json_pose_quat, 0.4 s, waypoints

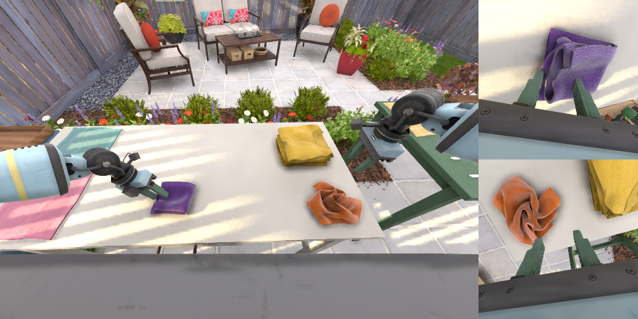R 485 -383 940, 1 9 -100, 100 -5 1, 46. L 426 291 822, -3 -40 -92, -6 -92 40, 46. Base. Head 0 52. Camera 162 0 1361, 62 0 -78, 0 -100 0
{"right": {"position": [0.485, -0.383, 0.940], "rotation": [0.029, -0.723, -0.689, -0.034], "gripper": 0.046}, "left": {"position": [0.426, 0.291, 0.822], "rotation": [0.203, 0.979, -0.034, -0.008], "gripper": 0.046}, "base": [0.000, 0.000, 0.000], "head": [-0.001, 0.899]}

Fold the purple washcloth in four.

{"left": {"position": [0.422, 0.289, 0.819], "rotation": [0.097, 0.995, -0.027, -0.003]}, "head": [0.001, 0.898]}
